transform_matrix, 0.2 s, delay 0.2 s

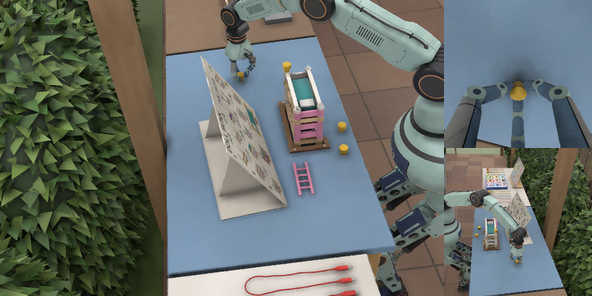R 474 -426 31, 0 -1 -100, 100 -6 0, 21, tips 0 -17 146, 16 9 146, -17 10 146. Base. Camera 548 1048 1164, 1 -70 -71, -99 8 -10
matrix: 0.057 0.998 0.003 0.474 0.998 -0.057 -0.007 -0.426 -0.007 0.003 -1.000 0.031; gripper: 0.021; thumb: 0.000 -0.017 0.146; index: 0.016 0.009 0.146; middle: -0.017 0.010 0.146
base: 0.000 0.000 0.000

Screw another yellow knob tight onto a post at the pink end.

matrix: -0.239 0.971 0.007 0.471 0.971 0.239 -0.004 -0.385 -0.006 0.005 -1.000 0.062; gripper: 0.006; thumb: 0.000 -0.006 0.141; index: 0.002 0.001 0.138; middle: -0.002 0.001 0.138
